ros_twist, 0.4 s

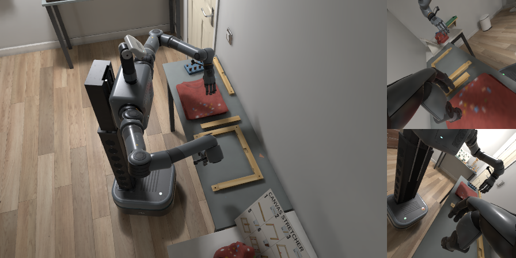R 437 -251 194, -1 0 -100, -32 95 1, 48, tips 16 15 123, 26 79 125, 6 79 125, -16 80 121. L 436 272 176, 1 2 -100, -29 96 1, 47, tips 17 -15 124, 26 -78 125, 6 -79 124, -15 -78 121. Base. Camera 429 -1116 1575, -3 61 -79, 100 7 2

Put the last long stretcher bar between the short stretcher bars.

right_twist: {linear: {x: 0.000, y: 0.000, z: 0.000}, angular: {x: 0.00, y: 0.00, z: 0.00}}
right_gripper: {position: 0.048}
right_thumb: {thumb_x: 0.000, thumb_y: 0.000, thumb_z: 0.000}
right_index: {index_x: 0.000, index_y: 0.000, index_z: 0.000}
right_middle: {middle_x: 0.000, middle_y: 0.000, middle_z: 0.000}
right_ring: {ring_x: 0.000, ring_y: 0.000, ring_z: 0.000}
left_twist: {linear: {x: 0.055, y: 0.101, z: -0.026}, angular: {x: -0.01, y: -0.01, z: 0.65}}
left_gripper: {position: 0.043}
left_thumb: {thumb_x: 0.000, thumb_y: 0.005, thumb_z: 0.000}
left_index: {index_x: -0.001, index_y: -0.002, index_z: 0.000}
left_middle: {middle_x: 0.000, middle_y: 0.007, middle_z: -0.001}
left_ring: {ring_x: 0.000, ring_y: 0.000, ring_z: 0.000}
cmd_vel: {linear: {x: 0.000, y: 0.000}, angular: {z: 0.000}}
